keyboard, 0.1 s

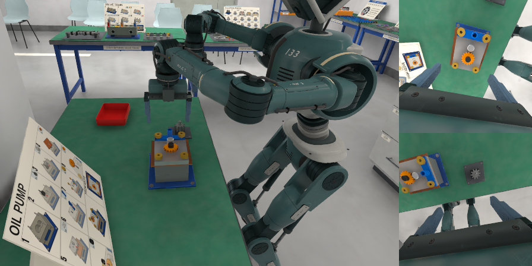R -8 377 978, 0 100 0, -14 0 99, 110. L -80 409 751, -1 100 1, 99 1 14, 110. Base. Camera 638, 2 52 85, 100 -4 0

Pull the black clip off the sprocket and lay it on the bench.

R> w3 L> f3
